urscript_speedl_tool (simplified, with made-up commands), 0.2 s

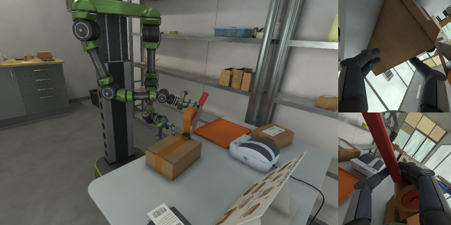R 189 403 1061, 79 -3 -61, -52 -58 -63, 16, tips 0 -16 145, 12 14 146, -12 20 146. L 13 579 993, 34 41 -85, 76 -65 -1, 62, tips 0 41 146, 12 -38 146, -12 -38 147. Base. Camera 666, 1 39 92, 100 -4 0

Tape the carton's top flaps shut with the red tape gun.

right: speedl(in_tool([0.009, -0.041, -0.002, 0.02, -0.01, -0.12]), a=5)
right: rq_move(253)
right: set_thumb([0.000, 0.000, 0.000])
right: set_index([0.000, 0.000, 0.000])
right: set_middle([0.000, 0.000, 0.000])
left: speedl(in_tool([0.004, -0.007, 0.006, 0.00, 0.00, 0.00]), a=5)
left: rq_move(161)
left: set_thumb([0.000, -0.002, -0.005])
left: set_index([0.000, 0.000, 0.000])
left: set_middle([0.000, 0.000, 0.000])
set_base([0.000, 0.000, 0.00])
